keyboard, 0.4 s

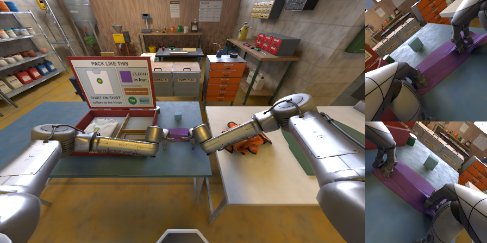R 57 632 492, -2 100 -1, -10 1 99, 74, tips 12 9 134, 25 95 135, 6 103 134, -12 96 131. L -103 632 486, 1 100 -2, -10 -1 -99, 72, tips 12 -10 134, 25 -94 135, 6 -102 134, -12 -92 132. Base. Head 0 42. Camera 649, 0 67 74, 100 0 0

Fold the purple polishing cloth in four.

R> w4 x8 index 0 -2 0 middle 0 -9 1 ring 0 -3 0 L> w5 x5 index 0 1 0 middle 0 8 1
